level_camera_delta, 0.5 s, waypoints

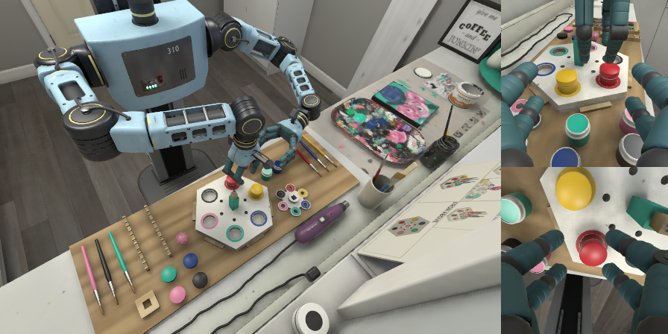R 22 605 417, 0 100 0, -65 1 -76, 36, tips 18 -26 131, 19 26 131, -19 26 131, -19 -26 131. L 106 598 488, -63 21 -75, -77 1 64, 83, tips 19 50 131, 19 -49 131, -19 -50 132, -19 50 132. Base. Camera 720, 6 81 58, 100 -7 0

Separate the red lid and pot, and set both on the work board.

R471549510499500500500t500500500i500500500m500500500r500500500 L514500515501501501501t500500500i500500500m500500500r500500500 B500500500
